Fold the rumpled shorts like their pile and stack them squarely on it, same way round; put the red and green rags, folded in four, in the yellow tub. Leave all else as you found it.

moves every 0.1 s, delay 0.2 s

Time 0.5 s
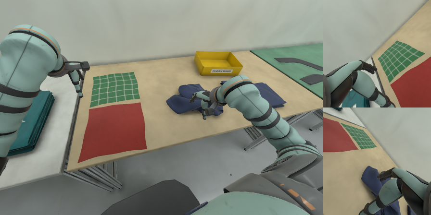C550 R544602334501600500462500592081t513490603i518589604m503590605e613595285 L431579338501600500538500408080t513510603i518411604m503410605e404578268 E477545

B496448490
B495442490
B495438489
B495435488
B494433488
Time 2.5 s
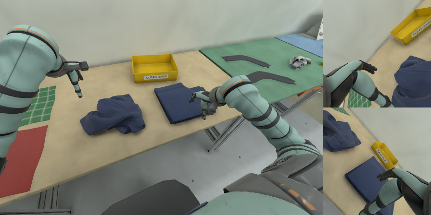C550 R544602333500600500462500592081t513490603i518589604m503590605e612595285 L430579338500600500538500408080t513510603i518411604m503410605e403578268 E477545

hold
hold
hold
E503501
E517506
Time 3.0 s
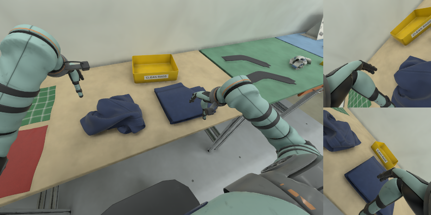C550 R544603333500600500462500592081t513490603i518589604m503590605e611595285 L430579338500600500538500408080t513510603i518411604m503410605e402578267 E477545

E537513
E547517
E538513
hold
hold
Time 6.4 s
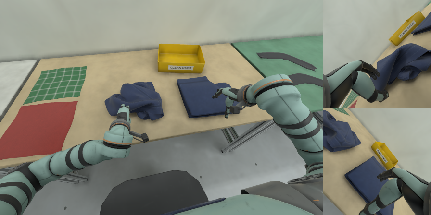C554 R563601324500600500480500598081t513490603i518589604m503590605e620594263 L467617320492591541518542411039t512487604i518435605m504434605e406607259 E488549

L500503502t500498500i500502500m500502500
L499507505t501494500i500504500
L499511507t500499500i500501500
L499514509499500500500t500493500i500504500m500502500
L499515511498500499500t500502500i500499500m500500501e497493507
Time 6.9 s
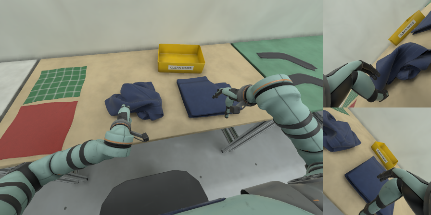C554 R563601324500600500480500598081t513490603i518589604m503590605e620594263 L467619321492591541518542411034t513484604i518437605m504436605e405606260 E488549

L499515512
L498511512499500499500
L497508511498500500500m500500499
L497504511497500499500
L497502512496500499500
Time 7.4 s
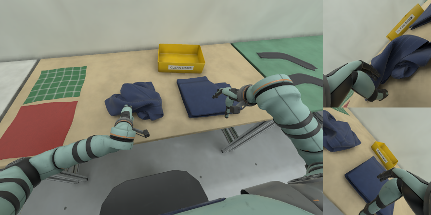C554 R563601324500600500480500598081t513490603i518589604m503590605e620594263 L467627328492592539518539410036t513485604i518437605m504436606e405603263 E488549

L497502512496501499500
L497501511497500499500
L497501508496500499500e499493508
L498501505494500498500e499493508
L499501503492500498500e501495506
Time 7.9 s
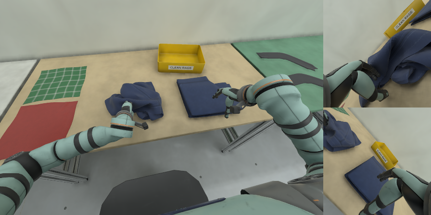C554 R563601324500600500480500598081t513490603i518589604m503590605e620594263 L466630335493595532519533407036t513485604i518437605m504436605e405600267 E488549

L499502502490500498500
L499501502491500498500
L499501501492500498500i500499500
L499501500493500499500
L499501499495500499500m500500501
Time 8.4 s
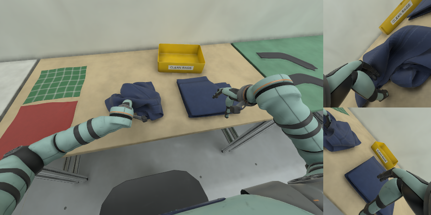C554 R563601324500600500480500598081t513490603i518589604m503590605e620594263 L465631336497599516519517403036t513485604i518437605m504436605e406598270 E488549

hold
hold
L499499499m500501500
L500497498501500500500
L500496497502500500500
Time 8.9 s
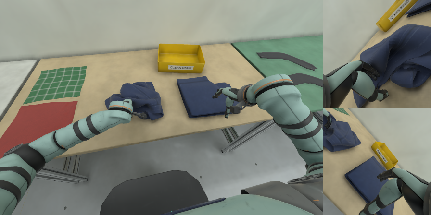C554 R563601324500600500480500598081t513490603i518589604m503590605e620594263 L465631336498599511520511403036t513485604i518436605m504436606e406597271 E488549

L500495496502500501500i500499501
L501494494503500501500
L501495492503500500500
L501498490502500500500
L502499489i500501500
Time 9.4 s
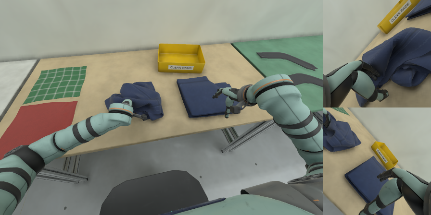C554 R563601324500600500480500598081t513490603i518589604m503590605e620594263 L466629334497599515519515403037t513485604i518435606m504436605e406598269 E488549

L502499489501500500500i500501499e499502497
L501501491
L500503495501500501500
L499504499
L499503501500500500500
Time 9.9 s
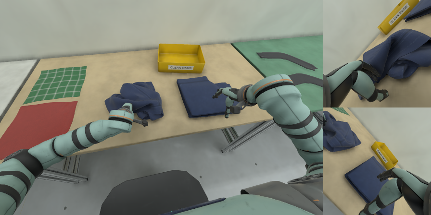C554 R563601324500600500480500598081t513490603i518589604m503590605e620594263 L467630330496598517519518403036t513485604i518437605m504437605e405600267 E488549

L499501502
L498500504
L498499506499500499500
L498499507
L498499508
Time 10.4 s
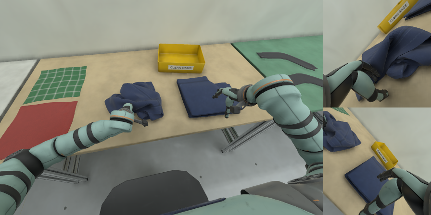C554 R563601324500600500480500598081t513490603i518589604m503590605e620594263 L466632332497599516519517403036t513485604i518437605m504437605e405599268 E488549

L498499507m500499500
L498499504
hold
L499499500499500500500i500499501
hold
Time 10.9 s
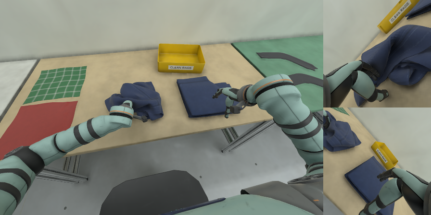C554 R563601324500600500480500598081t513490603i518589604m503590605e620594263 L466632335497599516519516403036t513485604i518437605m504437605e406598269 E488549

L499499499500500500500
Lm500499500
hold
L500500499498500499500
L500501498496500499500i501500499
L500501498495500499500
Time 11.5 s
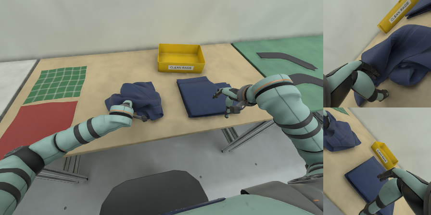C554 R563601324500600500480500598081t513490603i518589604m503590605e620594263 L466632335497599514519514403036t513485604i518436606m504436605e406598270 E488549

L500501498496500499500
Lt500500501
hold
hold
Li499500501
Lt500495499i499504500m500504500
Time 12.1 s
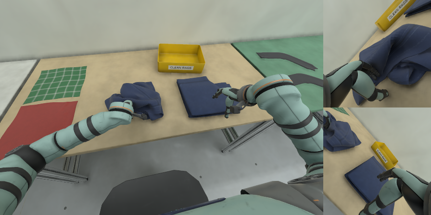C554 R563601324500600500480500598081t513490603i518589604m503590605e620594263 L466632335498600509520509402036t513484605i518436605m504435605e406598270 E488549

Lt500494500
Li500505500m500505500
Lt500496500i500504500m500504500
Lt500495500i500505500m500504500
Li500505500m500504500
Lt500496500i500505500m500504500
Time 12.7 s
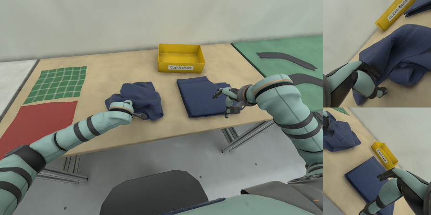C554 R563601324500600500480500598081t513490603i518589604m503590605e620594263 L466632335498600509520509402025t513478605i518441605m504440605e406598270 E488549

Lt500496500i500505500m500504501
Lt500495500i500506500m500504501
Lt500495500i500506500m500505500
Lt500495500i500507500m500505500
Lt500495500i500507500m500505500
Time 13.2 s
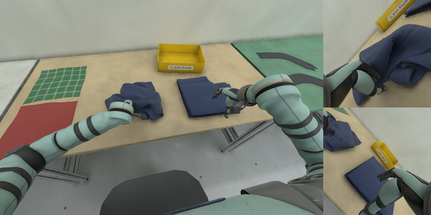C554 R563601324500600500480500598081t513490603i518589604m503590605e620594263 L466632335498600509520510402012t513471605i518447606m504446605e406598270 E488549

Lt500495500i500508499m500505500
Lt500495500i500509499m500505500
Lt500495500i500508498m500505500
Lt500494499i500507498m500505500
Li500506498m500505500
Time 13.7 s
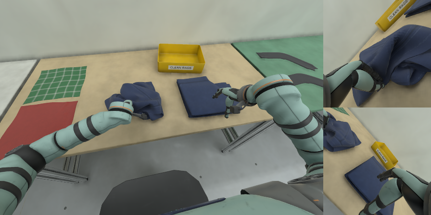C554 R563601324500600500480500598081t513490603i518589604m503590605e620594263 L466632335498600509520510402000t513465605i518455606m504453605e406598270 E488549

Lt500495499m500505500
Lm500505500
Lt502487496i499507497m500504498
Lt503474489i497515493m501507496
Lt505464481i496522488m501511494
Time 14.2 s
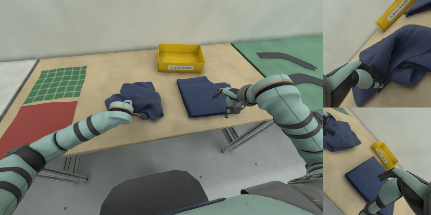C554 R563601324500600500480500598081t513490603i518589604m503590605e620594263 L466632335498600509520509402000t512464606i518458605m503459605e406598270 E488549

Lt506466480m501510494
Li496522487m500510494
hold
Lt506471482
hold
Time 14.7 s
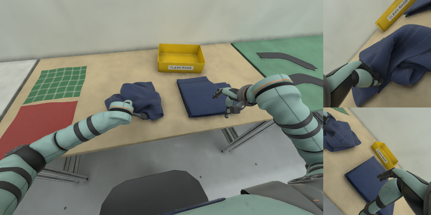C554 R563601324500600500480500598081t513490603i518589604m503590605e620594263 L466632335498600509520509402000t512456603i518460605m503461604e406598270 E488549

hold
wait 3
L499497497501500500500
L500493495502500501500e498498500
L500491495503500501500e498497501
L500490496504500501500
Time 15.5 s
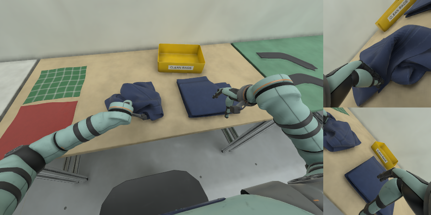C554 R563601324500600500480500598081t513490603i518589604m503590605e620594263 L466631334498599511519511402000t512456603i518460605m504461604e406598270 E488549

L500493497
hold
hold
hold
L500498496502500500500t505474484i497519489m501508495
L500497494505500501500t503492495i499505497m500496499
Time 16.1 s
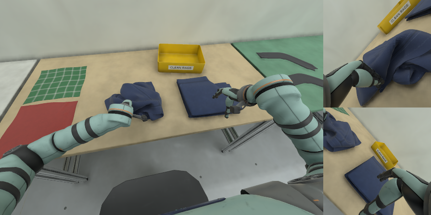C554 R563601324500600500480500598081t513490603i518589604m503590605e620594263 L466629333497599514519514403000t512456603i518460605m504461604e405597270 E488549

L501496492508500501500t501518501i501484502m500478503
L502496490509500502500t501529502i502472502m500473502
L501496490510500502500i501476502m499480502
L501496490510500502500t500522500i499485499m500489499
L501496492508500501500
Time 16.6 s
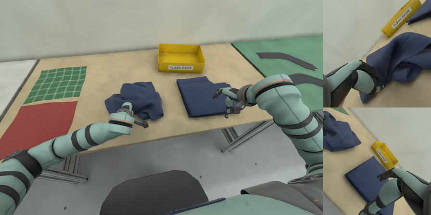C554 R563601324500600500480500598081t513490603i518589604m503590605e620594263 L467627330494596528519529406028t512478605i520437607m502437606e405600266 E488549

L501497494506500501500i499498499
L500498496t501502500i499499499m501499500
Li499500500
hold
hold
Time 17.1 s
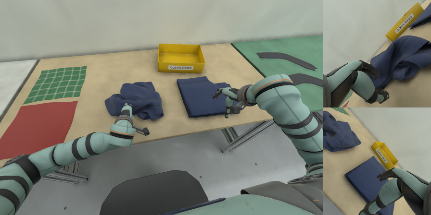C554 R563601324500600500480500598081t513490603i518589604m503590605e620594263 L467626328493593537518537409044t513489604i518432606m504433605e404602264 E488549

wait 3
L499498502t500503500i500497500m500497500
L498499505499500500500
L497499507497500499500e498492507
L496498509497500499500
L496499510496500499500m500499500
L496500510496500499500
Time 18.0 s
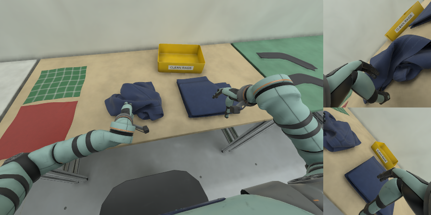C554 R563601324500600500480500598081t513490603i518589604m503590605e620594263 L466626331493594534518535408049t513491604i518430606m503430605e404600266 E488549

L497501508497500500500
L498503505498500500500
L498506504
L498508503499500499500
L499507501
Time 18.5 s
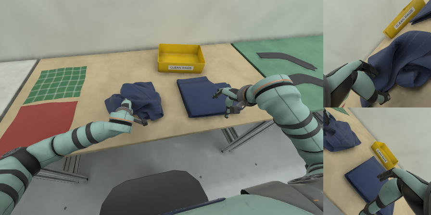C554 R563601324500600500480500598081t513490603i518589604m503590605e620594263 L465628335494596528519529406050t513492604i518430606m503429605e404598268 E488549

L500505500
L499502499
L499502499
Lt500501501
hold
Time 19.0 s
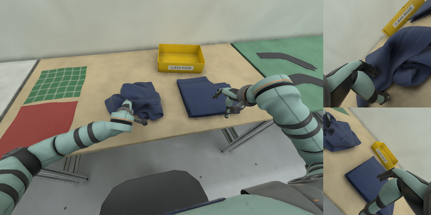C554 R563601324500600500480500598081t513490603i518589604m503590605e619594264 L465631336495596527519528406049t513491604i518430606m503429605e404598269 E488549

Lt500497501i500502500m500503500
L499502499t500495500i500505500m500505500
L499503498t500496500m500505500
Lt500496500i500505500m500505500
L499503498t500496500i500505500m500505500
Lt500496500i500506500m500505500
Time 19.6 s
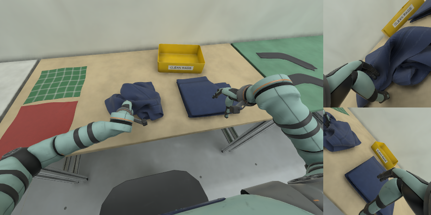C554 R563601325500600500480500598081t513490603i518589604m503590605e619594264 L465631336495596527519527406041t512489605i518435606m504435605e404598269 E488549

L499503498t500496500i500506500m500505500
L499503498t500496500i500506500m500505500
L499503498t500496500i500506500m500505500
L499504498t500495500i500506500m500505500
Li500506500m500505500
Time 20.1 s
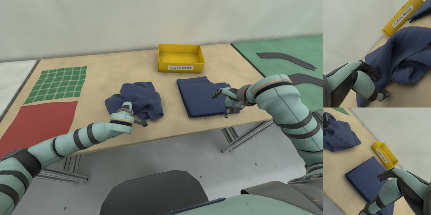C554 R563601325500600500480500598081t513490603i518589604m503590605e619594264 L465631335495596527519527406029t512485604i518443606m504442605e404599268 E488549

L499504498t500496500i500507500m500505500
Lt500496500i500507499m500505500
L499504498t500496501i500507500m500505500
Lt500496501i500507500m500505500e499499501
L499504498t500496500i500507499m500506499
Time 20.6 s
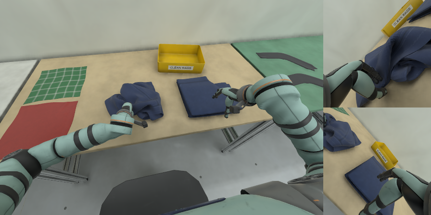C554 R563601325500600500480500598081t513490603i518589604m503590605e619594264 L465632334495596527519528406015t512479604i518452606m504449606e404600268 E488549

L499504498t500495500i500508498m500506500
L499504498t500494500m500506500
Li500505498m500506499
L500504497t500494500m500501499
Lt500493500
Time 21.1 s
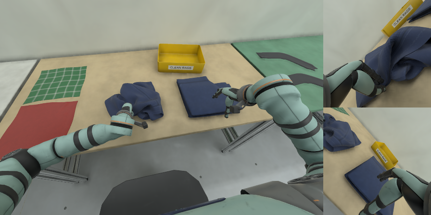C554 R563601324500600500480500598081t513490603i518589604m503590605e619594264 L465632334495596528519528406004t512473605i518459605m503455606e404599267 E488549

Lt500492499i499499500
Lt501492499
L499504499499500500500t501493499i500499500
Lt502485495i499508497m500505498
Lt504473487i498516492m501510495
Lt505466480i497522488m501513493
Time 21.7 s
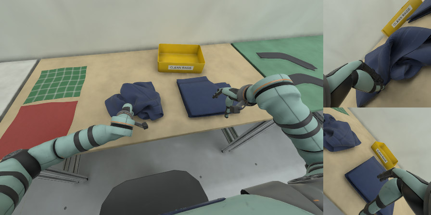C554 R563601324500600500480500598081t513490603i518589604m503590605e619594264 L466632333494596528519528406000t512468605i518457605m503453605e404599268 E488549

hold
Lt505469482
hold
Lm497511495
L499503499
L499500499
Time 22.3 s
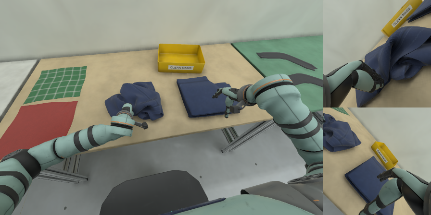C554 R563601324500600500480500598081t513490603i518589604m503590605e620594264 L466632333494596528519528406000t513464604i519459605m507454605e404599267 E488549

L499497498t506475484i498515491m502512494
L499492497t506478486
L499487496
L500485495
L501485495
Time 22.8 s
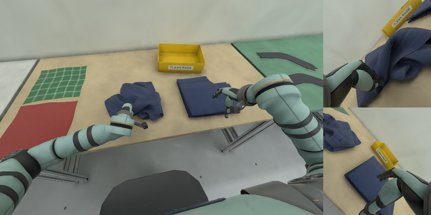C554 R563601324500600500480500598081t513490603i518589604m503590605e620594263 L466630332495596527519528406000t511456601i517466602m505453606e404599267 E488549

L501488497
L500491498e499496503
hold
hold
hold
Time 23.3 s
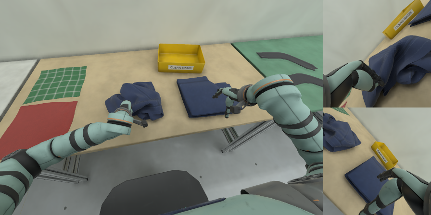C554 R563601324500600500480500598081t513490603i518589604m503590605e620594263 L466624331494596527519528406000t512456601i517466602m505453606e404599268 E488549

hold
L499495499501501500500
L498490500
L498486501502501500500
L497482501503502500500
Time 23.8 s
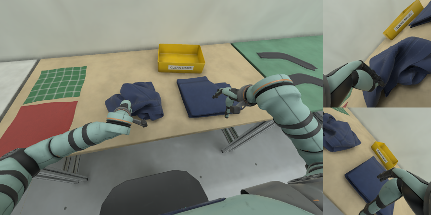C554 R563601324500600500480500598081t513490603i518589604m503590605e620594263 L466622331495596528518528406000t512456601i517466602m505453606e404598268 E488549

L497479501503503501500
L497477502503503501500
L496476502503503500500e493488506
L496477502503503500500e492486505
L496476503504503500500e494488504
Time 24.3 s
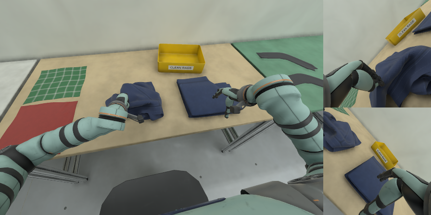C554 R563601324500600500480500598081t513490603i518589604m503590605e620594263 L464611333496594533513534407000t512456601i517466602m505453606e401594270 E488549

L496476503504503500500e494488504
L496476502503503501500e494488504
L495476502503502501500e494487504
L495477503504502500500
L496477503504503500500
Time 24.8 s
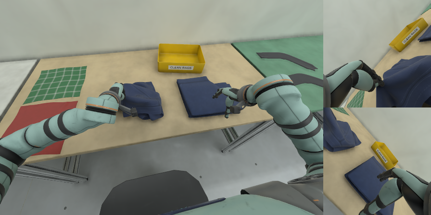C554 R563601324500600500480500598081t513490603i518589604m503590605e620594263 L462598335496592539508540408000t512456601i517466602m505453606e397587272 E488549

L495476502504504500500
L495476502506504500500
L495477502507504500500
L495477503506504499500
L494477503506504499500
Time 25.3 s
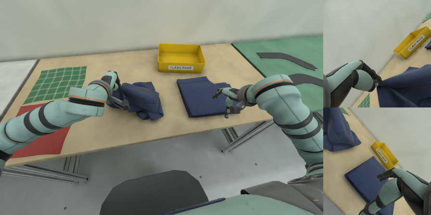C554 R563601324500600500480500598081t513490603i518589604m503590605e620594263 L460586337500588548501548412000t512456601i517466602m505453606e393581272 E488549

L494476503507504499500e489485496
L494477503507504499500
L494477502506504500500
L494477502506504500500
L494477503506504499500
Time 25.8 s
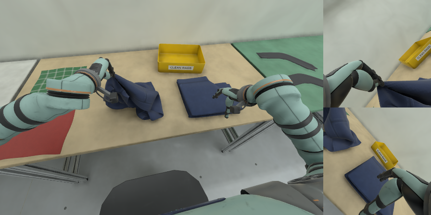C554 R563601324500600500480500598081t513490603i518589604m503590605e620594263 L457574340505581558495558419000t512456601i517466602m505454606e387573270 E488549

L493477504507504499500
L494477503507505499500
L494477503506505499500
L493478504506504500500
L493478504506504500500
